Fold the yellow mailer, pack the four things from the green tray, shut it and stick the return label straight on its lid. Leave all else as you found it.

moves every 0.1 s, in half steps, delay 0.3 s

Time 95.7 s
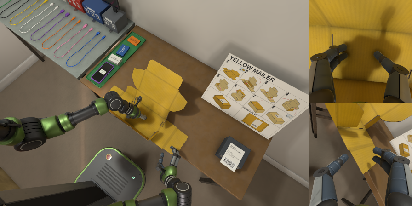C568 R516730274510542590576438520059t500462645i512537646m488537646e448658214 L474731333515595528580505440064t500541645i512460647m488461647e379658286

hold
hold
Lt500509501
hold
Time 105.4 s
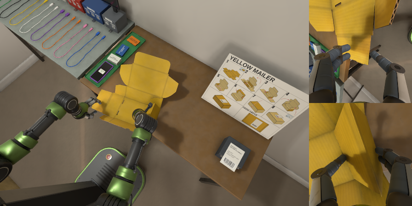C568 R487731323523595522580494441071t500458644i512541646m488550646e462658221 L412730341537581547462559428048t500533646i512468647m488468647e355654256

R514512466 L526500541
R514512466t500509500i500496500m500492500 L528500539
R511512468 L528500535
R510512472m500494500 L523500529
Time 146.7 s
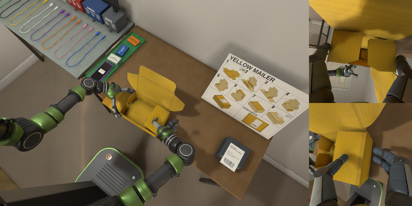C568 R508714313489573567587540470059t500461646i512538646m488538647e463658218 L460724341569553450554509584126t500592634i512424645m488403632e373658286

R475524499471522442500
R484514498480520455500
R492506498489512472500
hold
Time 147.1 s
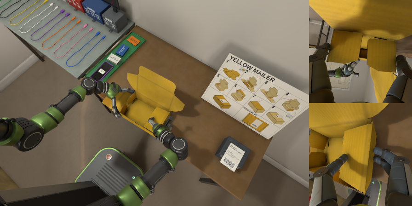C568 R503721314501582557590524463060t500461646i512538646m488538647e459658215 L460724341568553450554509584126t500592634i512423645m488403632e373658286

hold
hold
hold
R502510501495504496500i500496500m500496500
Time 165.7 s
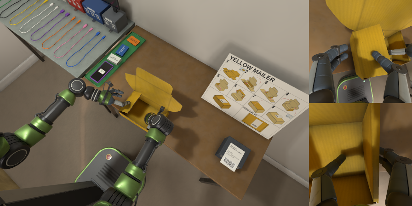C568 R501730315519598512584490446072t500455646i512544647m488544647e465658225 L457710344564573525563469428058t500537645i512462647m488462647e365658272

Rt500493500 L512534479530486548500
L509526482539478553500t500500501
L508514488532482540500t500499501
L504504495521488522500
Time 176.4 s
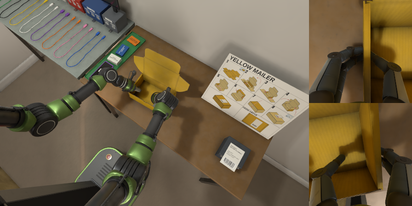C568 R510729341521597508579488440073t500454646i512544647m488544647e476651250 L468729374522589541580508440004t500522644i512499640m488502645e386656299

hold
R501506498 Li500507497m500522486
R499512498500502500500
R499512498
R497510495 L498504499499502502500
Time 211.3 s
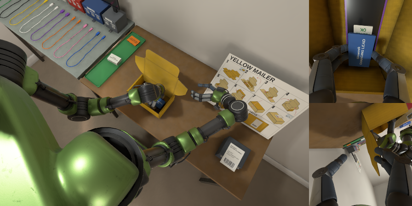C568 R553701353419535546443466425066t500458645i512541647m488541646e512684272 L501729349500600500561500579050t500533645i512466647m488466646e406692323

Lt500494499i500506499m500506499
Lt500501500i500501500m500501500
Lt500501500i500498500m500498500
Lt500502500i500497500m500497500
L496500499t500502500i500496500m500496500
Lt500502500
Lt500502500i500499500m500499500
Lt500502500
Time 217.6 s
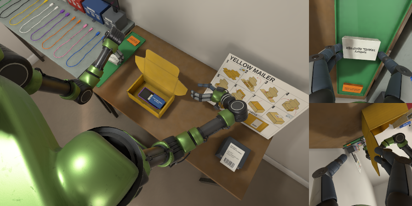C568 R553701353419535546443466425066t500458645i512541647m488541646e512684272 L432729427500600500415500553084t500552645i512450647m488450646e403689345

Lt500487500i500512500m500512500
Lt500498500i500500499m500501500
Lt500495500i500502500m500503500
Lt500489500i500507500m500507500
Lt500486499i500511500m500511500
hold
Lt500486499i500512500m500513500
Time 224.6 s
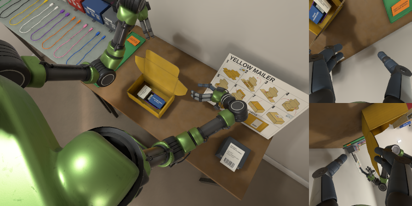C568 R553701353419535546443466425066t500458645i512541647m488541646e512684272 L491660420525597505481500598084t500551645i512450646m488450647e436670361

L469598603492462508500
L457606592493466510500
L447608583493468510500
L438612572494470513500
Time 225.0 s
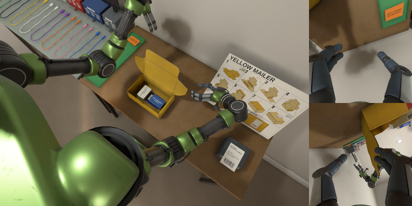C568 R553701353419535546443466425066t500458645i512541647m488541646e512684272 L490673442522598505456506590084t500551645i512450646m488450647e435663371

L431614561494472513500
L423612553496472515500
L417612543496474515500
L411608537495476517500
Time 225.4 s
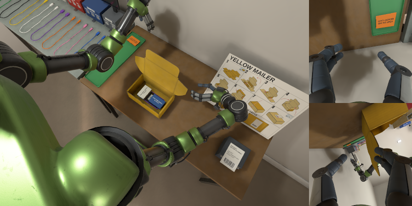C568 R553701353419535546443466425066t500458645i512541647m488541646e512684272 L482691455515599503440506580084t500551645i512450646m488450647e433661376

L406606530495478517500
L417586520496484515500
L445556509497490510500
L472526503
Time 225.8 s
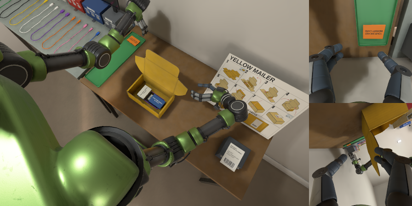C568 R553701353419535546443466425066t500458645i512541647m488541646e512684272 L469708463505600502429503571084t500551645i512450646m488450647e429661379

hold
hold
hold
hold
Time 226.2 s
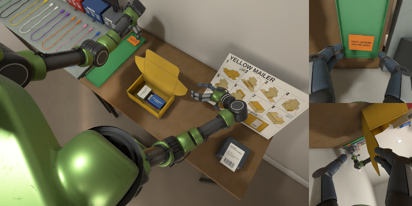C568 R553701353419535546443466425066t500458645i512541647m488541646e512684272 L461718465500600500425500567084t500551645i512450646m488450647e427661380

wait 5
L499498498
hold
hold
L499534498500498500500t500501500i500499500m500499499
L497568497
L497576497m500499500
L497558497
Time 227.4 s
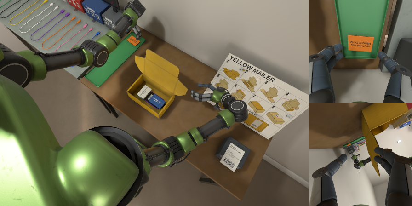C568 R553701353419535546443466425066t500458645i512541647m488541646e512684272 L461718465500600500425500567084t500551645i512450646m488450647e427661380

L499538498
L497526497
L497516497
hold
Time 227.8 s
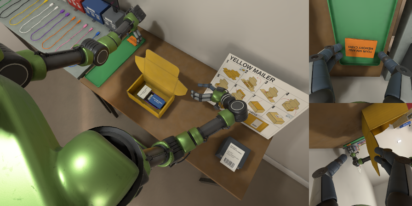C568 R553701353419535546443466425066t500458645i512541647m488541646e512684272 L461729465500600500425500566086t500552645i512449646m488449647e428659381

hold
hold
hold
L499500498
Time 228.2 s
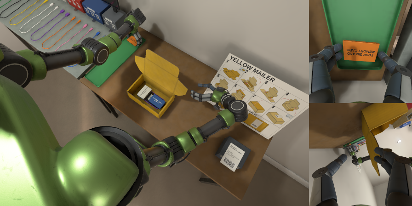C568 R553701353419535546443466425066t500458645i512541647m488541646e512684272 L461731465500600500425500566086t500552645i512449646m488449647e428659381

Lt500491500i500509500m500508500
Lt500488500i500512500m500512500
Lt500498500i500501500m500502500
Lt500495500i500504500m500503500
Lt500489500i500508500m500506500
Lt500486499i500511500m500509500
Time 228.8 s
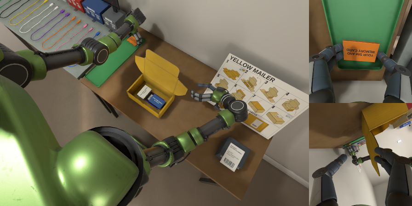C568 R553701353419535546443466425066t500458645i512541647m488541646e512684272 L461731465500600500425500566079t500549645i512452646m488452646e428659381

hold
Lt500486499i500514500m500512500
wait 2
L501484498
L505454497
L525426493504506501500
L550408485506514500500
L574402473508520500500
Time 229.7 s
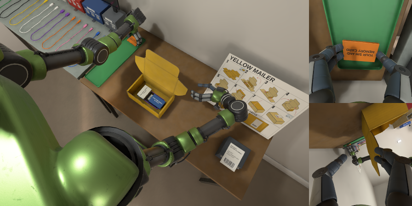C568 R553701353419535546443466425066t500458645i512541647m488541646e512684272 L461730465500600500425500566077t500546645i512453647m488452646e428659381

L587400464508524500500
L591398457508524500500
L590398453508526500500
L588398446508526500500
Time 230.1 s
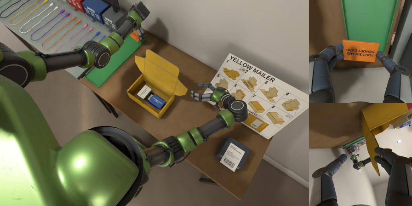C568 R553700353419535546443466425066t500458645i512541647m488541646e512684272 L469717463500600503430498571077t500546645i512453647m488453646e430661378

L584400439508526500500
L580400429508524500500
L576402424509524498500
L572404416507526498500
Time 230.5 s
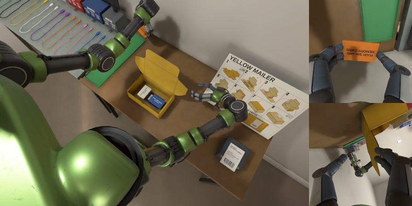C568 R553701353419535546443466425066t500458645i512541647m488541646e512684272 L485699454501600509442493581077t500546645i512453647m488453646e437661372

L565408410507526498500
L558410404505526497500
L554412399505528497500
L547416393505528497500
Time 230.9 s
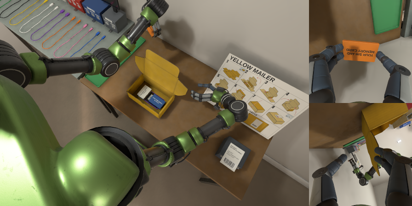C568 R553701353419535546443466425066t500458645i512541647m488541646e512684272 L497684441503599513453490588077t500546645i512453647m488453646e442662366

L542420387505528497500
L534426381504530499500
L527432377502530499500
L519440372502532499500
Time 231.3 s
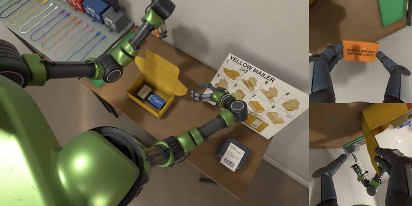C568 R553701353419535546443466425066t500458645i512541647m488541646e512684272 L505672427506599515465488593077t500546645i512453647m488453646e445662361

L512446368502534499500
L503454364502536501500
L494464361502538501500
L486476359501538502500
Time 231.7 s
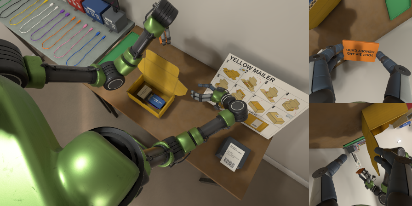C568 R553701353419535546443466425066t500458645i512541647m488541646e512684272 L510661408510598516481486597077t500546645i512453647m488453646e448664352

L480488359501542504500
L473504361500544506500
L466522364499548510500
L461544373501548513500
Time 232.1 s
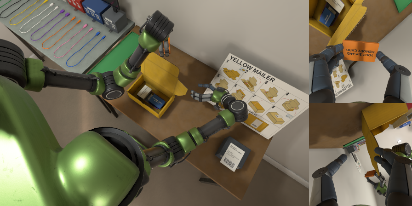C568 R553701353419535546443466425066t500458645i512541647m488541646e512684272 L509656386513598516502484599077t500546645i512453647m488453646e448669342

L460566385500550515500
L465588403501548517500
L472608421499544518500
L483624441498538516500
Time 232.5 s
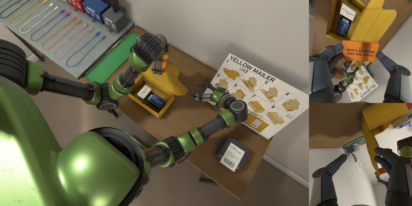C568 R553701353419535546443466425066t500458645i512541647m488541646e512684272 L504661362511599513531484594077t500546645i512453647m488453646e440677329

L491634458496532515500
L496640472493526510500
L499642481492520508500
L501642490488514505500
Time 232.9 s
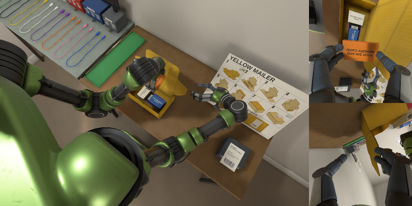C568 R553701353419535546443466425066t500458645i512541647m488541646e512684272 L500680351504599512552488584077t500546645i512453647m488453646e426685324

L500642494484508504500
L499642496485504502500
L499644498487502501500
L499624498
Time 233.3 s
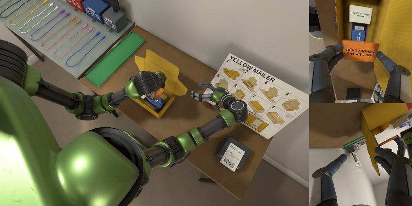C568 R553701353419535546443466425066t500458645i512541647m488541646e512684273 L501700349500600507560494580077t500546645i512453647m488453646e417689323

L496590499
L496552499499500498500
hold
hold
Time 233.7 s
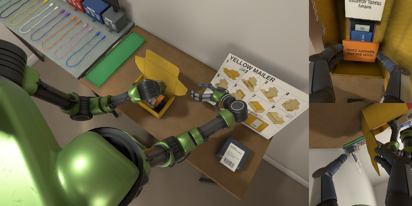C568 R553701353419535546443466425066t500458645i512541647m488541646e512684273 L501721348499600500561500579077t500546645i512453647m488453646e409691323

hold
hold
hold
hold
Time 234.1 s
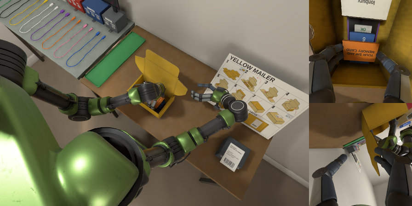C568 R553701353419535546443466425066t500458645i512541647m488541646e512684272 L501726348500600500561500579077t500546645i512453647m488453646e407691323

hold
L496500501
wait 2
Lt500493500i500507500m500506500
Lt500499500i500500501m500500501
Lt500501500i500498500m500498500
Lt500502500i500497500m500497500
Lt500504500i500497500m500497500
Lt500507500i500495500m500495500
L498498499i500497500m500497500
Lt500503500
R492500506 L493498502
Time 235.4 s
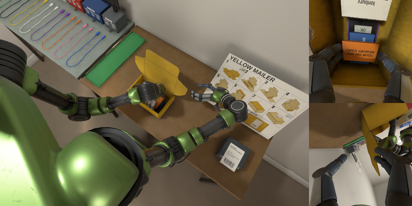C568 R553701353419535546443466425066t500458645i512541647m488541646e512684272 L501726349500600500561500579084t500550645i512449647m488449647e407691323

R484500518 L485496508
R475502528 L475494514498500499500
R471502536 L470492518498500501500
R470504539 L467492520
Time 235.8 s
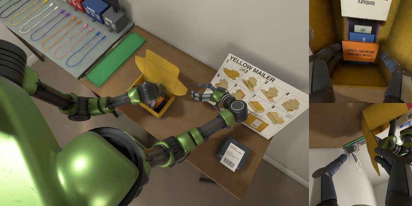C568 R553701353419535546443466425066t500458645i512541647m488541646e512684273 L501726349500600500561500579090t500555645i512447647m488447647e407691323

R470504539 L467492520
R474504532498500499500 L467494520
R482502520 L467494520498500501500
L472504517
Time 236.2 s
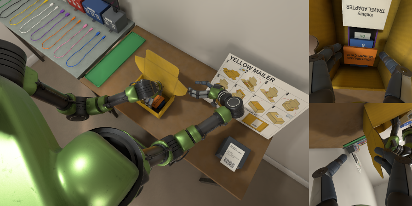C568 R549701359418535546443466425066t500458645i512541647m488541646e511684275 L496725352499600499561501579090t500555645i512447647m488447647e403692323

R495498503 L480522511i500499499
L488536505
L494540500
L496536499i500498500
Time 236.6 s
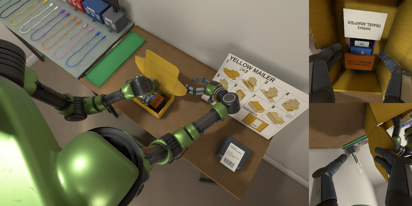C568 R546702362419535546443466425066t500458645i512541647m488541646e510684275 L492725354499600498561502579090t500555645i512447647m488447647e401692323

L498532499
L498524499i500497500m500498499
hold
hold
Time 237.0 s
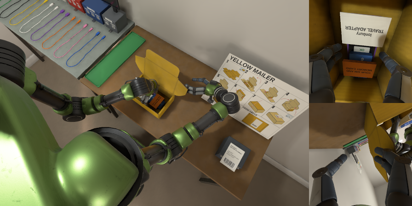C568 R546702362419535546443465425066t500458645i512541647m488541646e510684275 L491731355499600498561503579090t500554645i512448647m488447647e399693323

Li500497500
Lt500502501
Lm500498500
hold
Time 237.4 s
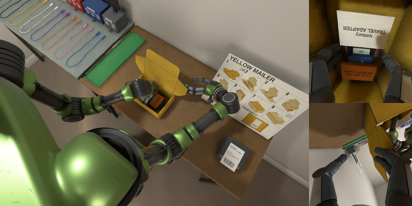C568 R546702362419535546443466425066t500458645i512541647m488541646e510684276 L491732355500600499561501579089t500553645i512447647m488447646e398693322

R492496483t500505500i500495500m500495500 L497512497t500503500m500498500
R481490455500502500500 Lm500498500
R463484431t500505500i500495500m500495500
R440478425t500505500i500495500m500495500 Lt500504499
R421472440508500494500t500505500i500495500m500495500 Li500497499
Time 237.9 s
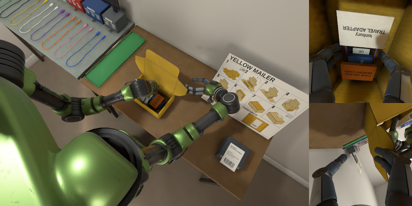C568 R546702361419535546443466425061t500461646i512539647m488539646e509685274 L491732355500600499561501579089t500553646i512447647m488446646e398693322

R407464468518500486500t500505500i500495500m500495500
R404464496526500482500t500505500i500495500m500495500 Lt500504500
R407468521523500484500t500505500i500495500m500496500
R421476536515500490500t500505500i500495500m500496501 Lt500504500m500497500
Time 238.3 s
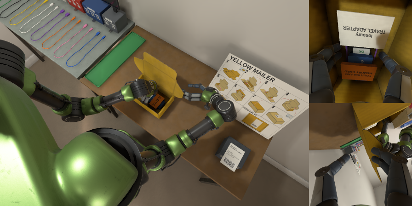C568 R537698351420536548441468426048t500467646i512532646m488532646e497690266 L491732355500600499561501579090t500554645i512447647m488447647e398693322

R437484545t500505500i500497501m500496501 Lt500505500
R456490546t500505500i500498501m500496500
R468498541t500505500i500498501m500495500 Li500495500
R476502535t500505500i500499502m500495500 L498512499m500496500
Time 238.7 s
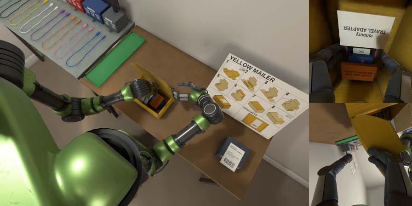C568 R524694354423537552439482423034t500473646i512522645m488526647e489692262 L491732355500600499561501579090t500554646i512447646m488447647e398693322

R484502527t500505500i500498501m500495500 Lt500505499
R492502521t500505500i500497501m500495500
R496502515t500505500i500496500m500495500
Rt500505500i500496500m500495500
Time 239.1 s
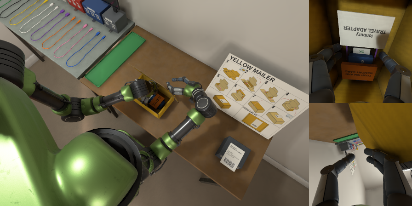C568 R519693359423537552440482422023t500478646i512516646m488521647e488692263 L491732355500600499561501579090t500554646i512447647m488447647e398693322

R496500507t500505500i500495500m500495500 Li500494500
R495500503t500505500i500495500m500495500 Lm500496500
R494500500t500505500i500495500m500495500
R493498496t500505500i500496500m500495500 Li500494499m500496499
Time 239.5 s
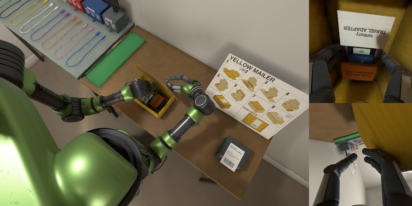C568 R518693362423537552439482422011t500485646i512511646m488514647e489692264 L491732355500600499561501579090t500554646i512447647m488447647e398693322

Rt500505500i500497500m500494500 Lm500496499
R495498496t500501500i500499500m500499500 Lt500506499
Rt500507497i500495498m500494498
Rt500514493i500490495m500489495 Li500494499
